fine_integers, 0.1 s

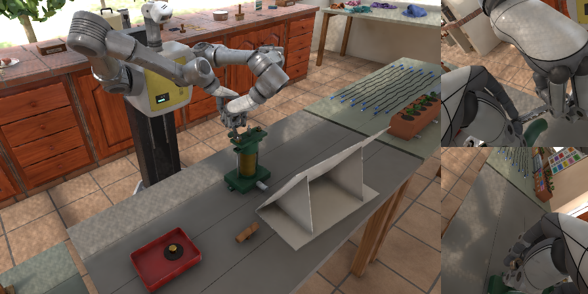R 526 16 203, 16 -6 -98, 30 95 0, 6, tips 17 40 135, 25 62 135, 6 62 136, -11 43 71. L 590 -22 212, -19 5 -98, 54 84 -6, 0, tips 18 -39 122, 19 -62 124, 7 -47 72, -11 -44 64. Base. Camera 1269 -652 765, -63 53 -57, 65 76 -3
52588,1611,20295,4575,29342,-445,618,1668,3959,13477,2536,6193,13550,616,6200,13561,-1100,4340,7121,59030,-2206,21150,-8379,-28257,56,0,1776,-3886,12194,1910,-6191,12357,728,-4699,7212,-1072,-4435,6444,0,0,0

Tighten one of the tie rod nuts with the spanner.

52619,1623,20308,4579,29344,-441,1843,1572,3393,13396,2536,6993,13450,616,6900,13461,-1098,4340,7130,59071,-2092,21280,-8404,-27878,1405,0,1778,-4490,11986,2010,-5490,12157,728,-4699,6912,-1072,-4535,6144,2,6,-1
